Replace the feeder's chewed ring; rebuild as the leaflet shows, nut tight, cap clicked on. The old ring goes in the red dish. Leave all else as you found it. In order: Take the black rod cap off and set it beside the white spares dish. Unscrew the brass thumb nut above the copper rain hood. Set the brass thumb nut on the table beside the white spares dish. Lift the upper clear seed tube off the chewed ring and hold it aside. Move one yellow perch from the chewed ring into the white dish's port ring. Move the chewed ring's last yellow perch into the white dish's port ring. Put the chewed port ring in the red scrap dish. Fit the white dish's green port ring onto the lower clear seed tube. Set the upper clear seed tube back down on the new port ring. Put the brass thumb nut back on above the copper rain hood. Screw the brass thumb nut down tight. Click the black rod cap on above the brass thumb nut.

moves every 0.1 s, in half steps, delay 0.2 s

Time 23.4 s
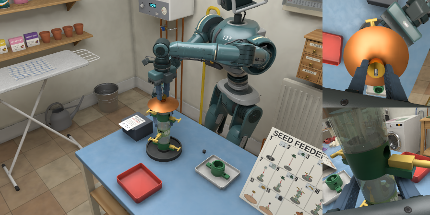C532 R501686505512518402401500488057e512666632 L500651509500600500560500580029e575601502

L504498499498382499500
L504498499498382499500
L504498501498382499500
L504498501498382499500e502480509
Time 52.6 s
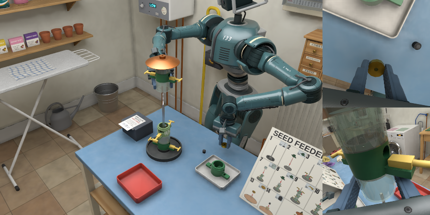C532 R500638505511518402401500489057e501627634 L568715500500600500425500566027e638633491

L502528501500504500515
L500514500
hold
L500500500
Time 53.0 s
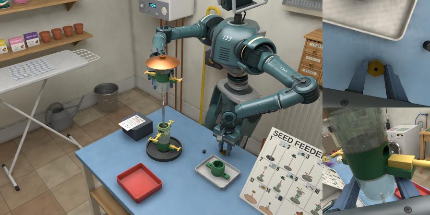C532 R500638505511518402401500489057e501627634 L569722500500600500429500570042e635633490

hold
hold
R493498517500504500500 L497476503500506500500
R484498535500510500500 L490454508502518501500
R475498555500516500500 L472444517502546499500
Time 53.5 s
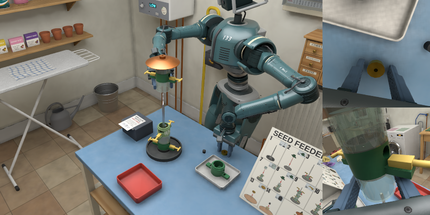C532 R500638506510518402401500490057e500625635 L569720500500600500430500571042e636633490

R467500568500520500500 L457446530503574497500
R460500578502522499500 L445452535502590494500
R459500582502524499500 L444458537502596494500
R458500584500526500500 L444462537502598494500
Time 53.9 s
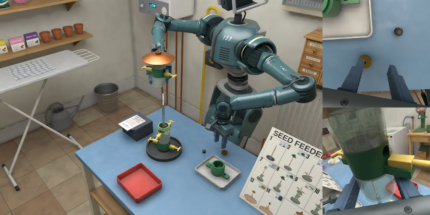C532 R493638520497518402400500503057e498609647 L560709505503600500470500596042e628631488

R458500584500526500500 L444462537500598494500
R458500584502526501500 L443462534499598496500
R458500584502524501500 L441462534499598496500
R460498585501524502500 L441462534497598495500e419470509
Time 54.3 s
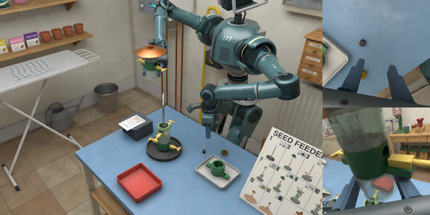C532 R484638538478518404403501523057e502594658 L548700513507600496542501591042e611626486

R461498583500524500500 L441462536495600496500e424470512
R464498577500522500500e506488554 L441462536495598496500e434472515
R469500568502520501500e496508559 L439462533496598499500e439474519
R475500553501516502500e493514548 L435462532496598499500
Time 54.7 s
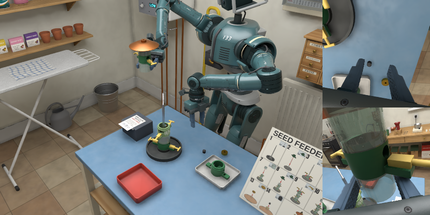C532 R475638558460518410409500541057e505588670 L534691522504599488595500531042e595620489

R482500535499510502500e495512534 L434462530496596501485
R491498516500506500500e497508518 L421466516496588501500
Re498502506 L411472500496574501500
L425484488498546501500
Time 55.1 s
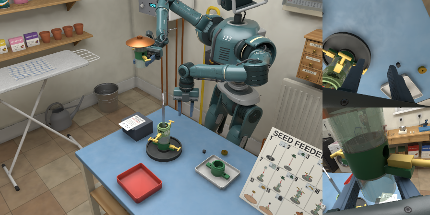C532 R472637565453518414412500548057e504590678 L518683527494599484594500465042e584615493

L449494482499518502500
R502500501 L475500485499504502500
hold
hold
